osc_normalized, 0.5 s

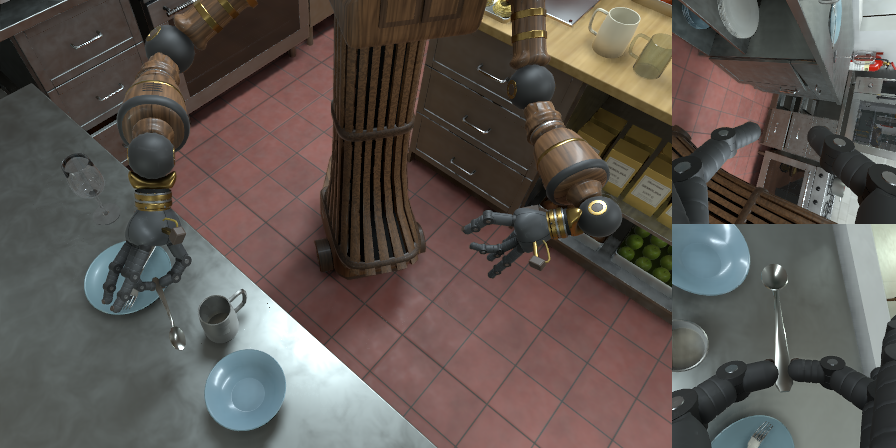R 626 -618 230, 64 -18 -74, 37 -78 51, 6, tips 0 -13 128, 23 84 143, 0 10 130, -23 77 145. L 600 4 153, -29 -84 -47, -26 -40 88, 36, tips 0 28 145, 23 -103 129, 0 -26 146, -23 -102 129. Camera 1099 -410 1041, -55 13 -82, 22 98 1

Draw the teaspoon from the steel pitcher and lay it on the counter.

[0.008, -0.151, -0.609, 0.379, -0.215, -0.323, 1.00, 0.000, 0.000, 0.000, 0.000, 0.000, 0.000, 0.000, 0.000, 0.000, 0.000, 0.000, 0.000, 0.002, -0.008, 0.001, 0.000, 0.000, -0.002, 0.43, 0.000, 0.000, 0.000, 0.000, 0.000, 0.000, 0.000, 0.000, 0.000, 0.000, 0.000, 0.000]
